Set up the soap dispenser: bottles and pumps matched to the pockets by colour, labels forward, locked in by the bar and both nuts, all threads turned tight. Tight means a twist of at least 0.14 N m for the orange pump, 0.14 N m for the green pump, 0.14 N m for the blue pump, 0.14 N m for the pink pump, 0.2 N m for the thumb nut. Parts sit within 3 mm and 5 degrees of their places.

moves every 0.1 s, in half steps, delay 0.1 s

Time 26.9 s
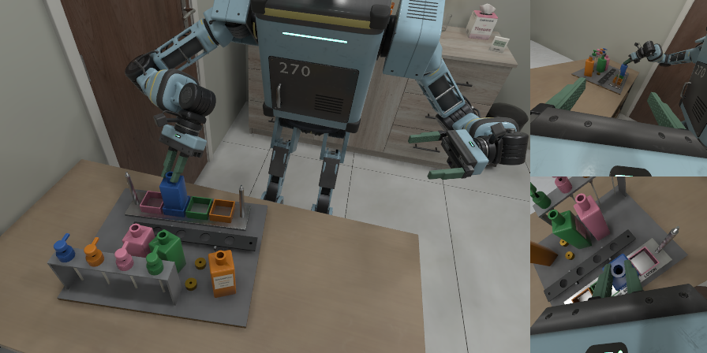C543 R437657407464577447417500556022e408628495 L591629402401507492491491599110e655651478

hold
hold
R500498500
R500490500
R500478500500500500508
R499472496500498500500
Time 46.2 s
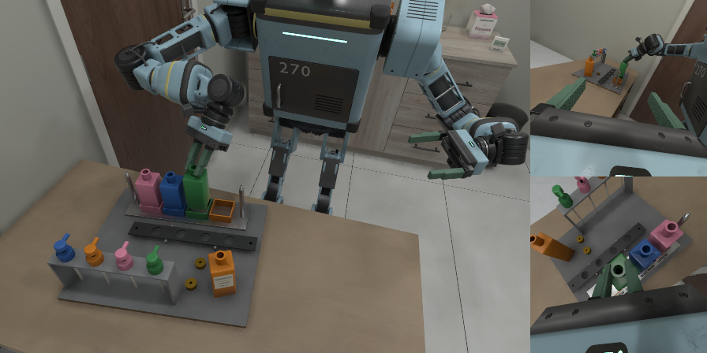C543 R453648405460577451422500563022e410612473 L591629402401507492491491599110e655651478

R498508499
R498510499
R499510498
R499510498
R500510500
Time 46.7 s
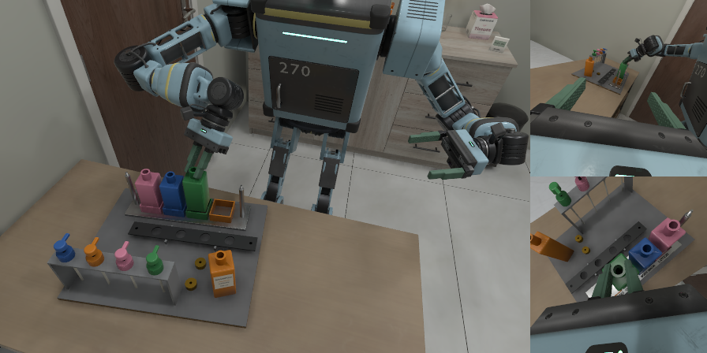C543 R453650405460577451422500563022e410613473 L591629402401507492491491599110e655651478

R500512500
R500512500
R500510500
R500510500
R500512500
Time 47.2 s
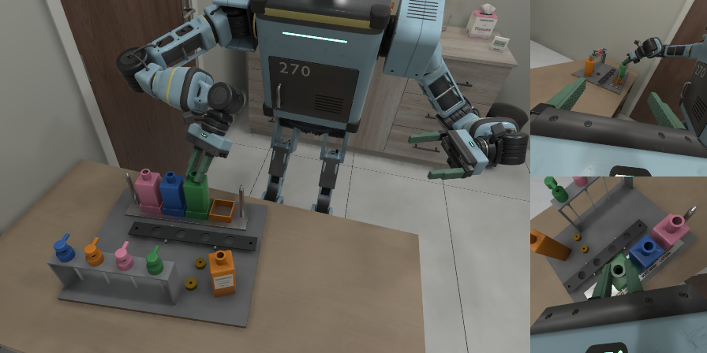C543 R453653405460577451422500563022e410614474 L591629402401507492491491599110e655651478

R500512500
R500510500
R500510500
R500510500
hold
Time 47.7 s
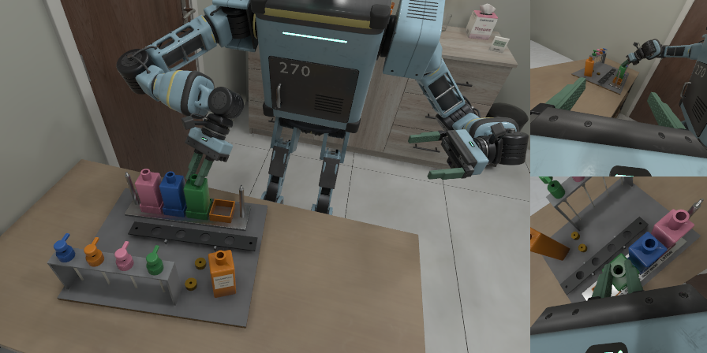C543 R453657405460577451422500563022e411615474 L591629402401507492491491599110e655651478

R500500500
hold
hold
hold
hold
hold
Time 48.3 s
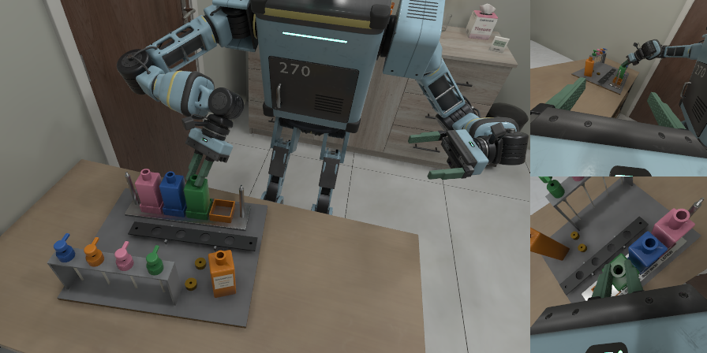C543 R453657405460577451422500563022e411616474 L591629402401507492491491599110e655651478

R500500500500500500516
hold
hold
hold
R500496500
R500484500
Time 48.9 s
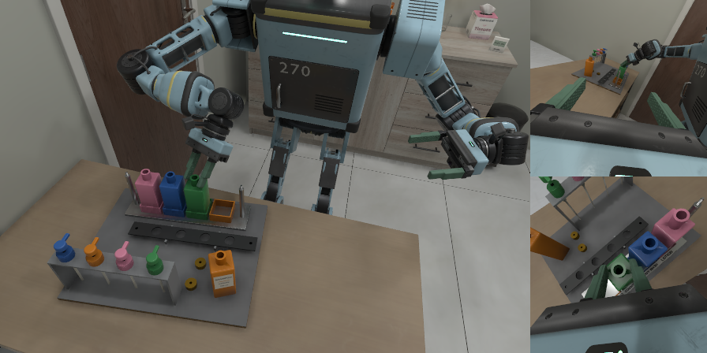C543 R453657405460577451422500563038e411616474 L591629402401507492491491599110e655651478

R503468495500500500508
R508454483500502500500
R517452462500506500500e518462452
R527462437500512500500e535442427
R534476417500516500500e552436414
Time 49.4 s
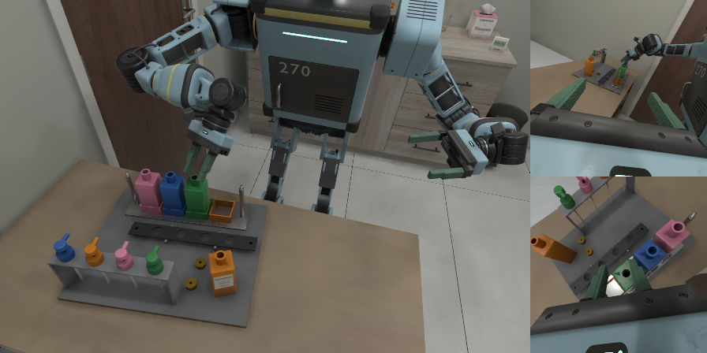C543 R455648401459577451423500564038e412611469 L590629402401507492491491599110e655651478

R538488409500514500500e564456419
R540494407500512500500e572482428
R542498406498512501500e580496434
R542500406498512501500
R541502405498512501500
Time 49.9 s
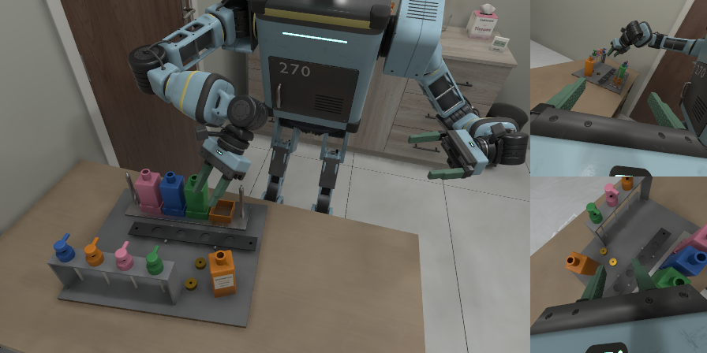C543 R465644376453577457433500574046e430601447 L591629402401507492491491599110e655651478

R540506407498512501500
R538512416498512501500
R532514432498510501500
R521514453498506501500
R509510473498504501500
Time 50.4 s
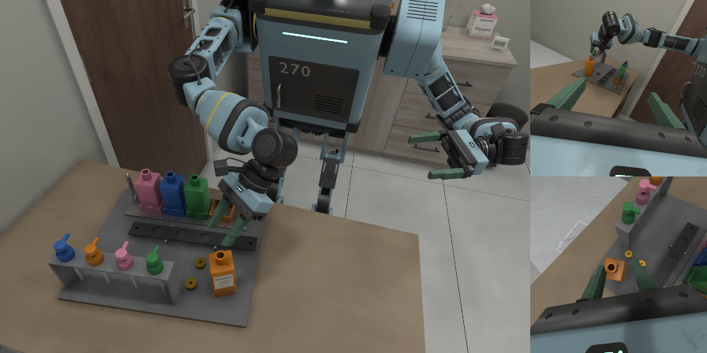C543 R476646353448577463442500581046e457601435 L591629402401507492491491599110e655651478

R503506489
hold
hold
hold
hold
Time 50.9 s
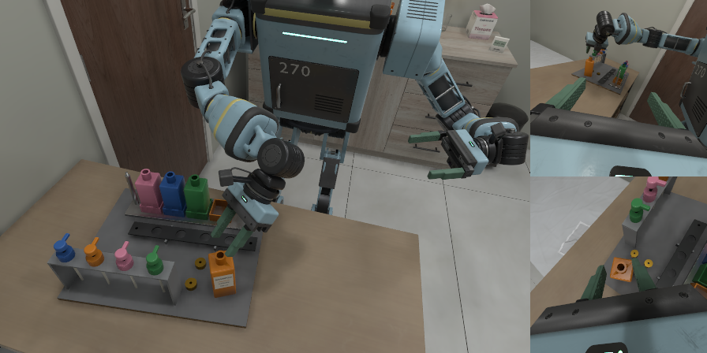C543 R477648350447577463443500582046e463601433 L591629402401507492491491599110e655651478

R498512499
R495524497499498498500
R493538496
R490546494502496499500
R492540494
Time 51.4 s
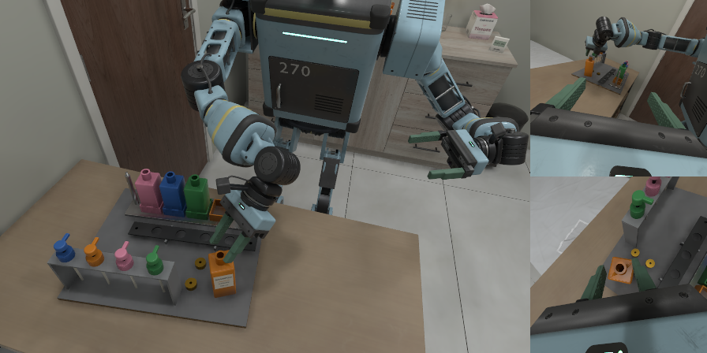C543 R476654349448577463442501582046e463604434 L591629402401507492491491599110e655651478

R493526496
R498514499
hold
hold
R500500500500500500467
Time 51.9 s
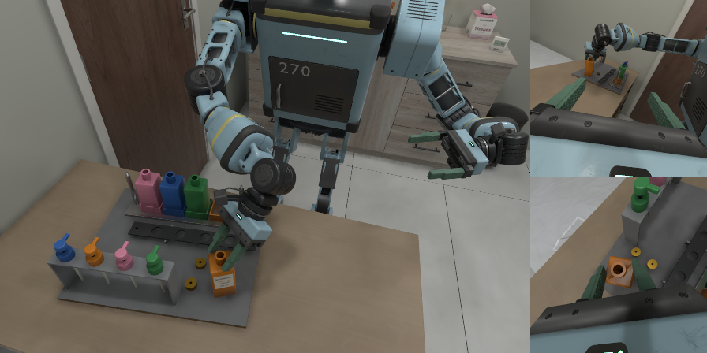C543 R475659348448577463441500581046e464607434 L591629402401507492491491599110e655651478

hold
hold
hold
R500498500
R500486500
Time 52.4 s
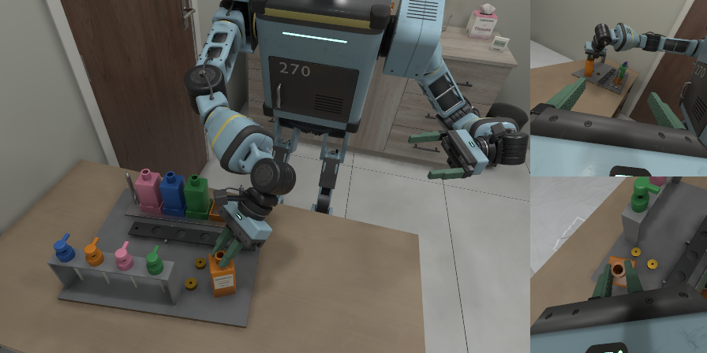C543 R475659348448577463441500581022e464607434 L591629402401507492491491599110e655651478

R500472500
R497454505
R497446511500498500500
R497458513500488500500
R499482511500478500500
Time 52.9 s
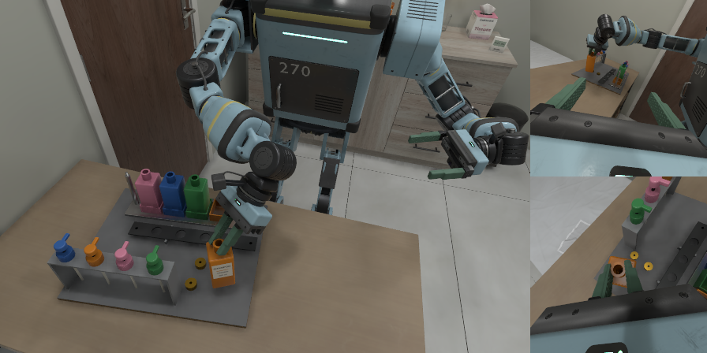C543 R474649350449577461440500580021e460602434 L591629402401507492491491599110e655651478

R499496504500482500500
R500498500
hold
hold
R500496508500486500500
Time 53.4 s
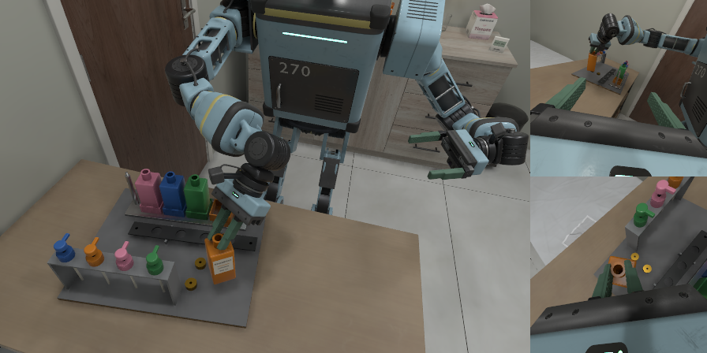C543 R474647351453577457432500573021e453601436 L591629402401507492491491599110e655651478

R500494515500470500500
R498496517500464500500
R499498519500462500500
R500498523500462500500
R500500523500464500500
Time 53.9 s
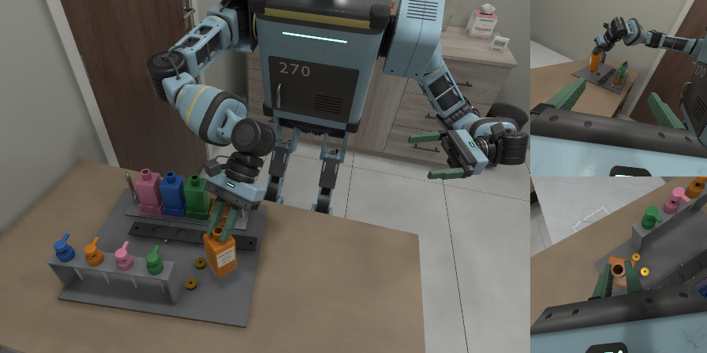C543 R474646355467577445414500551021e441601441 L591629402401507492491491599110e655651478

R500500523502464499500
R500502525502464499500
R500500523499464498500
R500502523499464498500e457494534
R500500525500464500500
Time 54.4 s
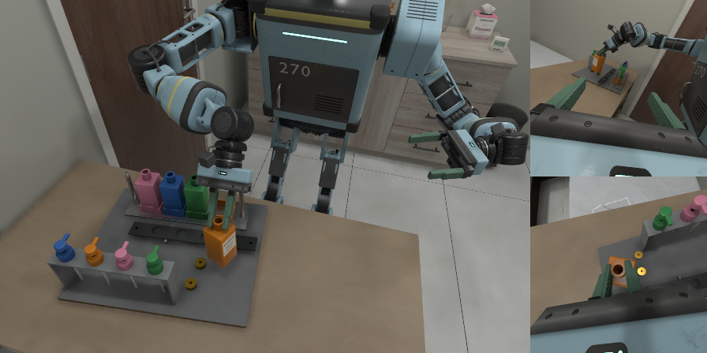C543 R474646361489577437402501518021e428601450 L591629402401507492491491599110e655651478

R500500525500464500500
R500502525500464500500
R500500525500464500500
R500500525500462500500
R500500525500462500500
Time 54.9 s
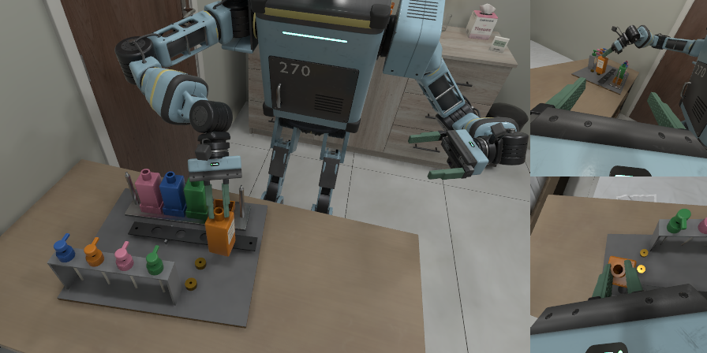C543 R474646368510577437401500484021e418600459 L591629402401507492491491599110e655651478

R501500527500464500500
R501500527502464499500
R500500525502464499500
R500500523500464500500e485490521
R502500522498464499500
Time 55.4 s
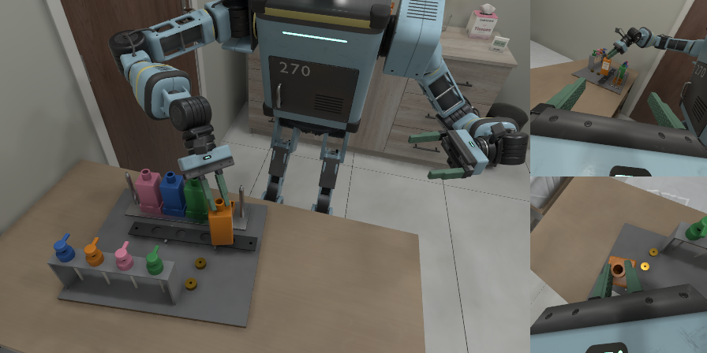C543 R474647375532577445413500451021e411599467 L591629402401507492491491599110e655651478

R500498523500464500500
R500502525500462500500
R500500525500462500500
R500500525500464500500
R500500525500462500500
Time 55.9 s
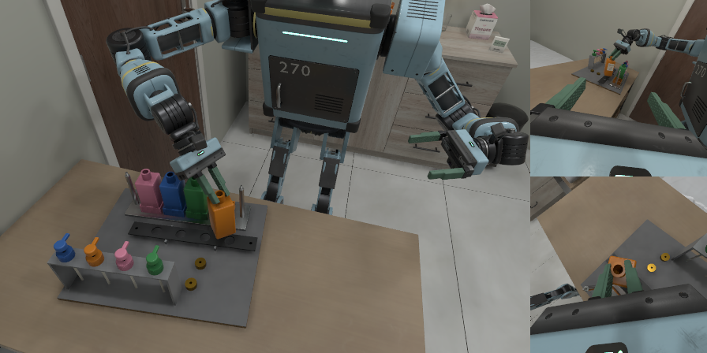C543 R474646382549577458435500424021e409599471 L591629402401507492491491599110e655651478

R500500525500462500500
R500500525500462500500
R498500525498464501500
R498500525498464501500
R498502525500464500500
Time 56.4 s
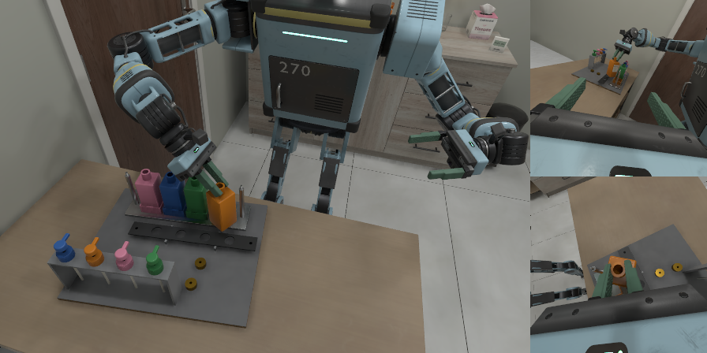C543 R474646389560577477465500406021e409602471 L591629402401507492491491599110e655651478

R498502525500464500500
R496500526500462500500
R496500526500462500500
R496500526500464500500
R496500524501466502500
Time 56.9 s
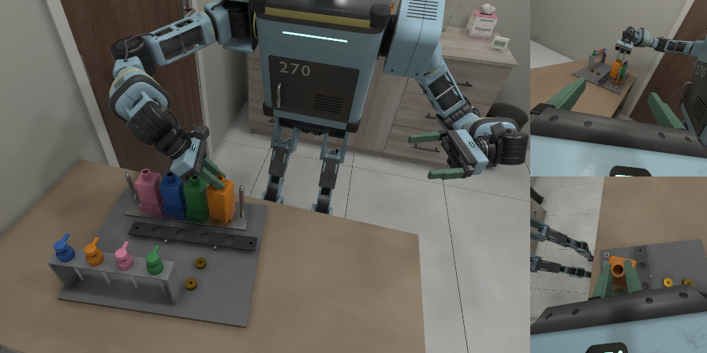C543 R473647396564576500500499400021e411604468 L591629402401507492491491599110e655651478

R497500519501472502500
R498502515500478500500
R498502515500482500500e502494493
R498502517500486500500
R497504519500492500500
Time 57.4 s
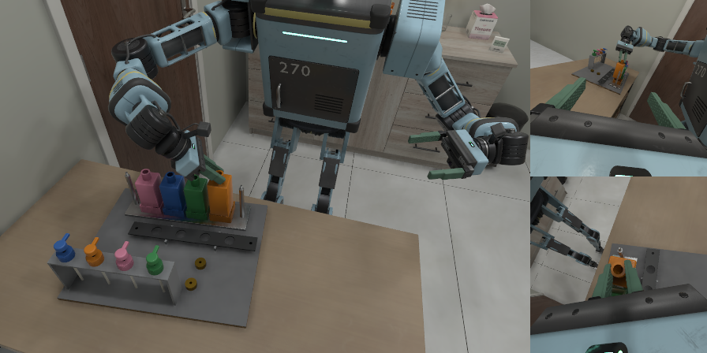C543 R473647401562577514523500403021e413603466 L591629402401507492491491599110e655651478

R498508523
R498506517
hold
hold
hold
hold
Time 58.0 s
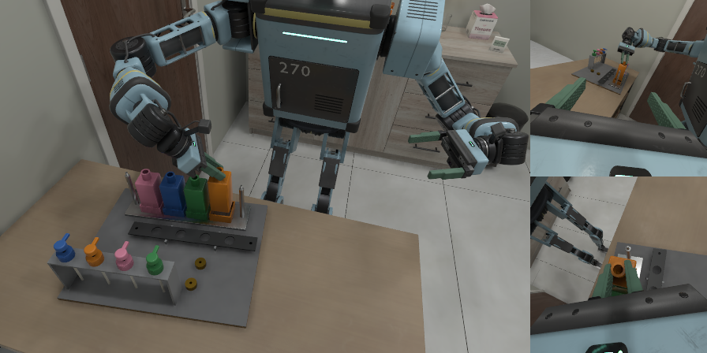C543 R472648405562577516525500403021e411604468 L591629402401507492491491599110e655651478

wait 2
R499502498
R499506498
R499508498
R499510498
R499510498
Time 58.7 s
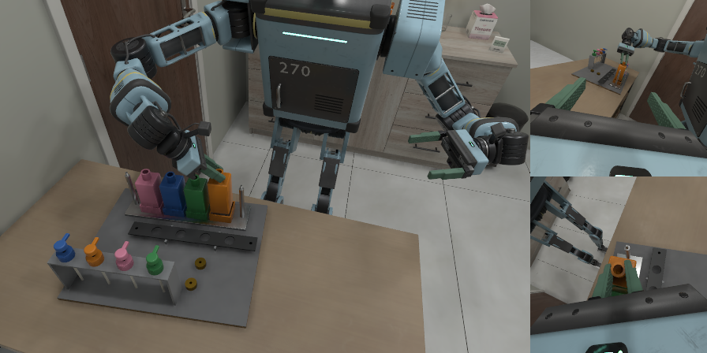C543 R472650404562577516525500403021e411604468 L591629402401507492491491599110e655651478

R500510500
R500510500
R500512500
R502512499
R502512499
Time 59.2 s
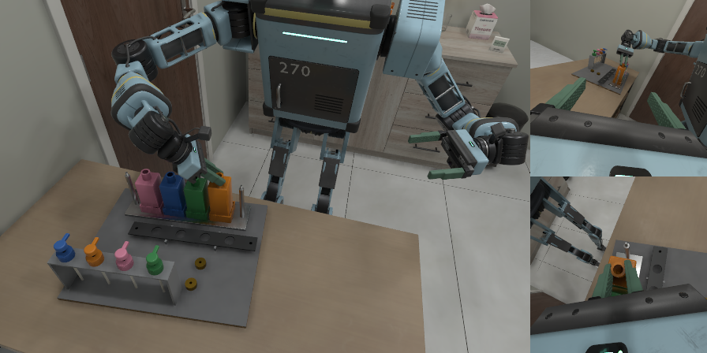C543 R472653404562577516525500403021e412606468 L591629402401507492491491599110e655651478

R500510500
R500510500
R500510500
R500510500
R500512500
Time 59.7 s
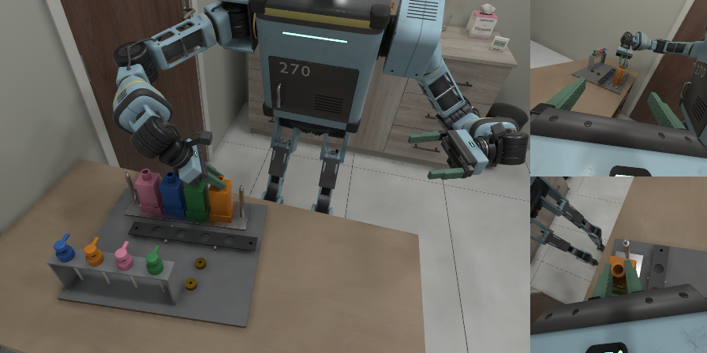C543 R472656404562577516525500403021e412607467 L591629402401507492491491599110e655651478

R500510500
hold
R500500500
hold
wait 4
R500500500500500500516
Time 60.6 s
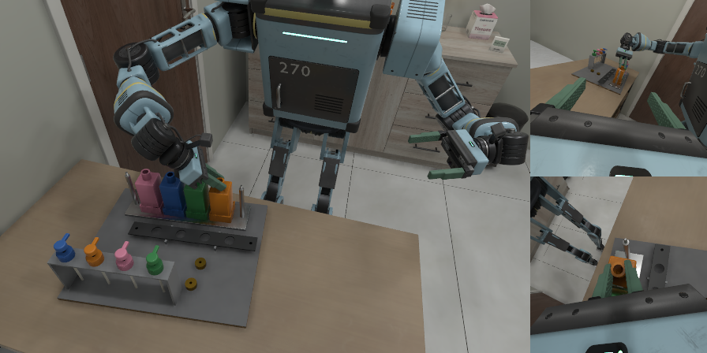C543 R472657404562577516525500403021e412608467 L591629402401507492491491599110e655651478

hold
hold
hold
R500494500
R500482500
R499472498500504500520
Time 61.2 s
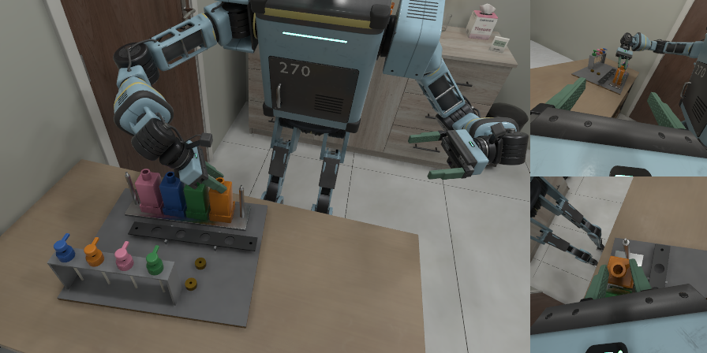C543 R472656404562577516525500403037e412608468 L591629402401507492491491599110e655651478

R499468496500512500500
R498468492500522500500
R497474490500530500500
R499480490502536499500
R499480488502538499500
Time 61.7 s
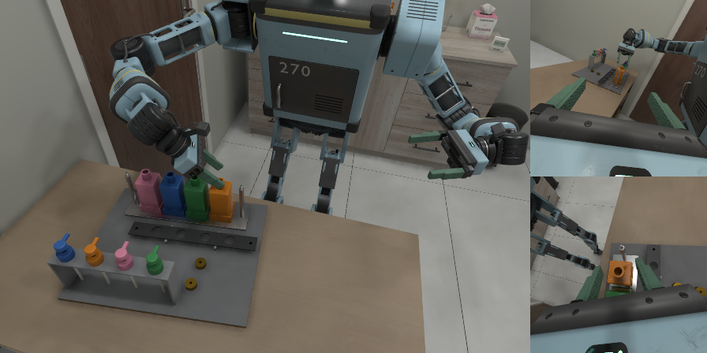C543 R472649402564577506510500401057e409604471 L591629402401507492491491599110e655651478

R496478486500538500500
R496476486500536500500
R496474485500536500500
R496474485500538500500
R494478485500538500500
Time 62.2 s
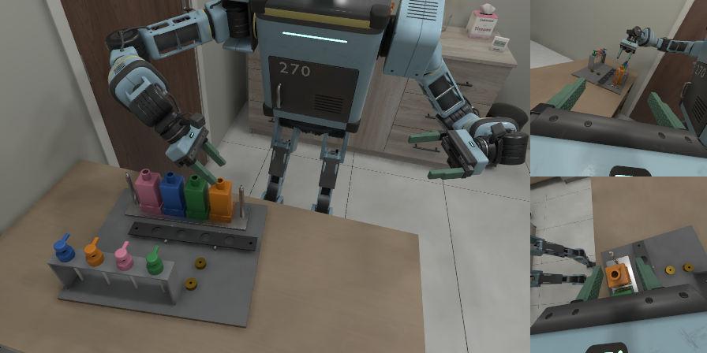C543 R471642399562577484475500403057e405601477 L591629402401507492491491599110e655651478

R495480487501536502500e489478515
R495480487501538502500e491476513
R495482487500538500500e493480512
R493482487500536500500
R493482489502536499500
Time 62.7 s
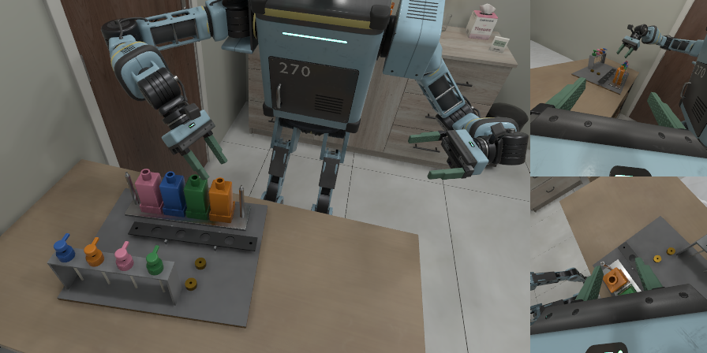C543 R470637395552577463442500419057e402596482 L591629402401507492491491599110e655651478

R493486489502538499500
R493488489500538500500
R493488489500538500500
R491488490500538500500
R491490490501538502500
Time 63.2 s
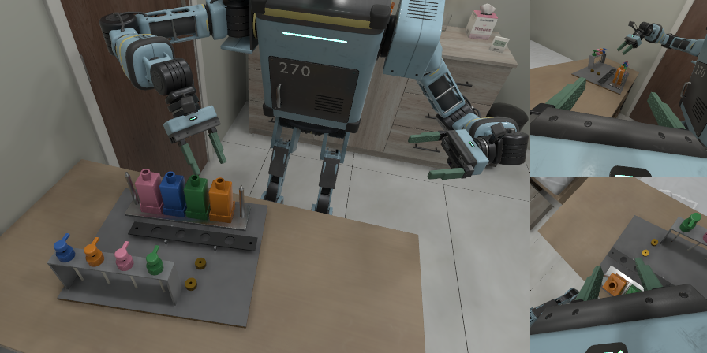C543 R468632392536577448417501444057e402592482 L591629402401507492491491599110e655651478

R493492489502538501500
R494494491502538499500
R492496492500538500500
R492498494500532500500
R497498497500516500500e506492490
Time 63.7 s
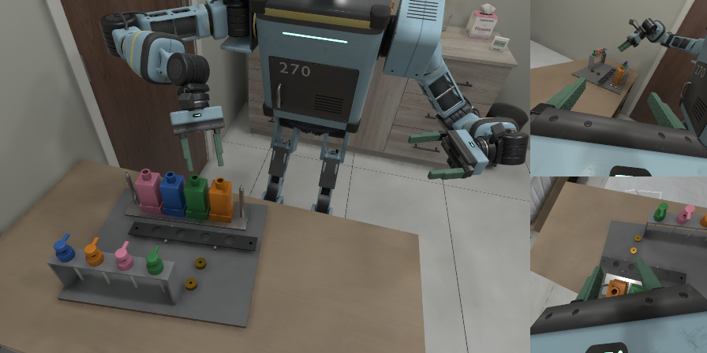C543 R465630389515578439403501477057e404591478 L591629402401507492491491599110e655651478

hold
hold
hold
hold
R497500497500516500500
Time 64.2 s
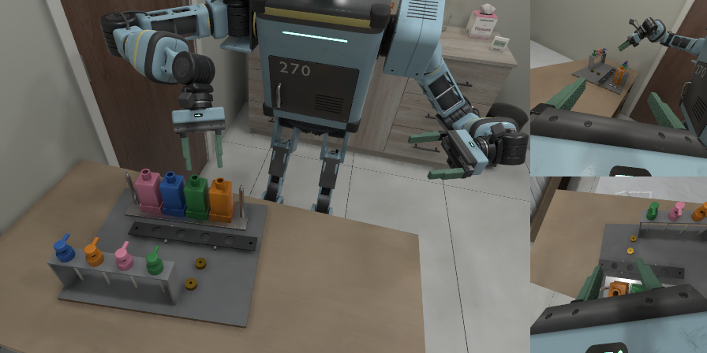C543 R465630389511578438401501484057e404590477 L591629402401507492491491599110e655651478

R492502494500532500500
R492504492500538500500
R491508490502538499500
R489514490502538499500
R490518492501538502500
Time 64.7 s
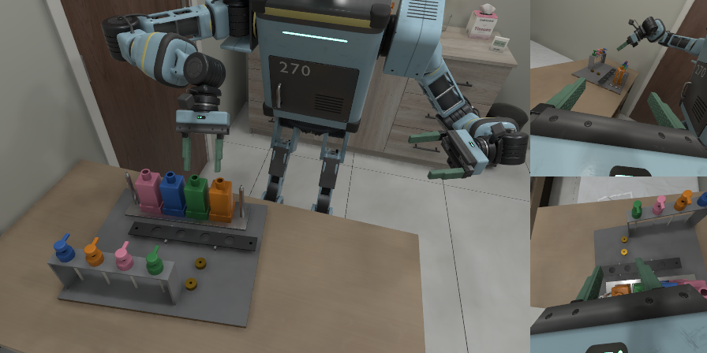C543 R463631387495578438400501510057e408591471 L591629402401507492491491599110e655651478

R492522494501538502500e522504465
R492526492500538500500e524506467
R492532492500536500500e525514469
R492534494500536500500
R493540498502538499500
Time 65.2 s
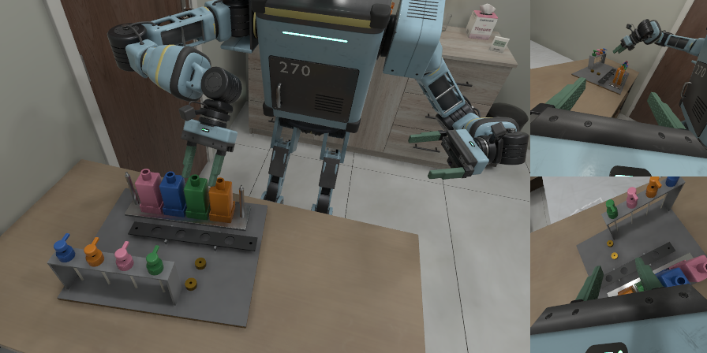C543 R461637385473578444410501544057e414593462 L591629402401507492491491599110e655651478

R493534496500538500500
R493536496500536500500
R493536496500536500500
R493538498502538499500
R495538497502538499500
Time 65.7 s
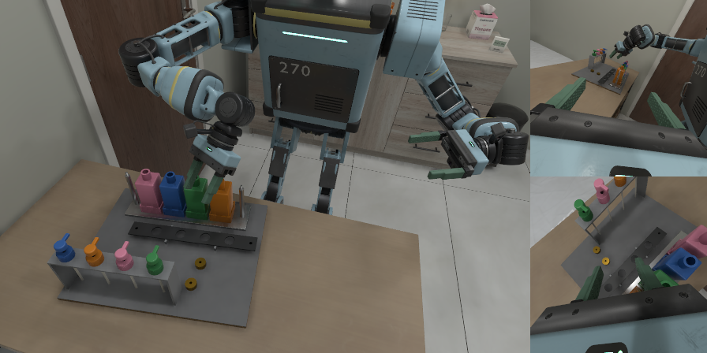C543 R459648384456579457432501573057e422600454 L591629402401507492491491599110e655651478

R495536497500536500500
R495536497500536500500e531506475
R495536497500536500500e532496473
R495534497500536500500e533506477
R495534497500538500500
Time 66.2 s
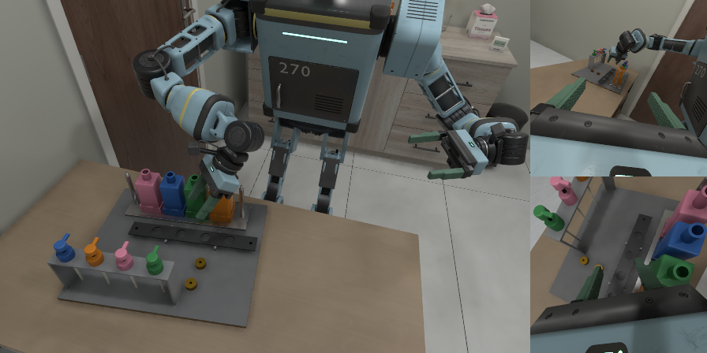C543 R457658383444579476461501592057e431604447 L591629402401507492491491599110e655651478

R496538499500538500500e537514482
R498538499500536500500e538506480
R497534497500536500500e537510482
R498534499499534498500
R498530499499530498500
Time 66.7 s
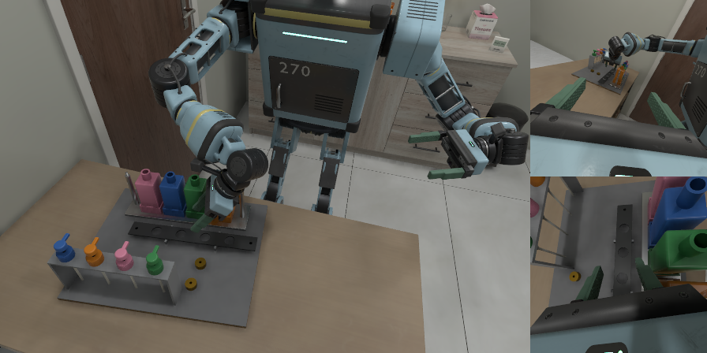C543 R456668383439580497496501600057e442608442 L591629402401507492491491599110e655651478

R499520498500522500500
R500514500500514500500
R500506500500506500500
hold
hold
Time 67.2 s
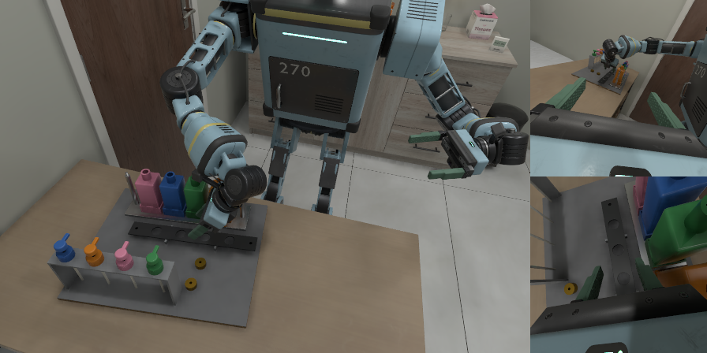C543 R456674383441580508515500599057e447611440 L591629402401507492491491599110e655651478

hold
hold
R494512502
R490524503
R485538504
R482544503
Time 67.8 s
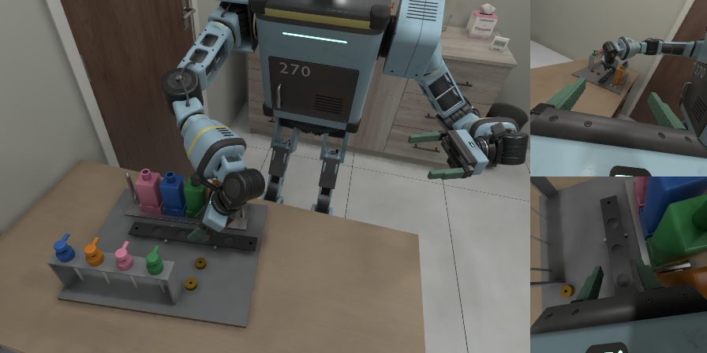C543 R455677383440580508515500599057e447613441 L591629402401507492491491599110e655651478

R484540502
R490528501500500500500
R494514502
hold
R500500500
